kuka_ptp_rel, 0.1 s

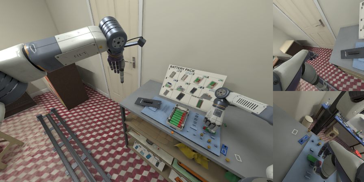R joints 43 84 -54 79 114 -105 -134, 349 -539 40, 0 1 -100, -62 78 1, 9, tips 18 30 106, 18 64 108, 6 44 74, -10 40 66, -22 39 59. L joints 112 11 -83 82 -106 91 -110, 589 -40 341, 0 0 -100, -100 0 0, 96, tips 15 12 123, 21 -106 124, 4 -106 125, -13 -107 122, -28 -104 102. Torso joints 681. Base. Camera 135 -20 559, 79 -18 -58, -23 -97 0

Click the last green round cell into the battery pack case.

R: PTP_REL {A1 0.04, A2 0.03, A3 -0.33, A4 0.02, A5 0.04, A6 0.26, A7 -0.13}
R: GRIP(9.2)
